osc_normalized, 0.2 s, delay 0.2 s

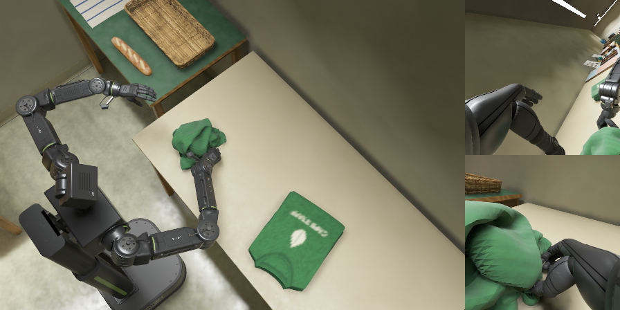R 594 21 28, 0 50 -87, 100 0 0, 30, tips 13 18 105, 18 61 105, 3 61 105, -10 61 102, -23 63 92. L 488 252 322, 45 -54 -71, -45 54 -71, 81, tips 13 10 103, 18 -89 104, 3 -90 105, -11 -90 102, -24 -88 86. Base. Camera 181 -775 2030, 23 33 -92, 77 -64 -4

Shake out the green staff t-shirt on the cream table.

[0.000, 0.000, 0.000, 0.000, 0.000, 0.000, 0.63, 0.000, 0.015, 0.000, 0.000, -0.021, 0.000, 0.000, -0.019, 0.000, 0.000, -0.020, 0.000, -0.001, -0.020, 0.000, 0.000, 0.000, 0.000, 0.000, 0.000, 0.000, -1.00, 0.000, 0.000, 0.000, 0.000, 0.000, 0.000, 0.000, 0.000, 0.000, 0.000, 0.000, 0.000, 0.000, 0.000, 0.000, 0.000, 0.000, 0.000]
